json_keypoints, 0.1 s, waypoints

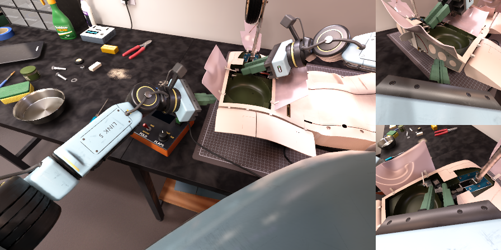R 413 -463 989, 72 37 -58, 47 -88 2, 19. L 398 -318 946, -10 -93 -35, -97 17 -16, 0. Camera 86 -41 1324, 54 -34 -77, -53 -85 0
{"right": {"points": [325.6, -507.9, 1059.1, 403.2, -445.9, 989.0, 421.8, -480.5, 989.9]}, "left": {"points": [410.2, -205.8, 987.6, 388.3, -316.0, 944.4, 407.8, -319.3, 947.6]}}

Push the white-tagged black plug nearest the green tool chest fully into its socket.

{"right": {"points": [326.7, -504.6, 1058.5, 407.4, -448.2, 988.3, 421.0, -474.4, 989.1]}, "left": {"points": [409.9, -206.6, 986.6, 387.4, -316.8, 942.7, 411.7, -320.7, 947.3]}}
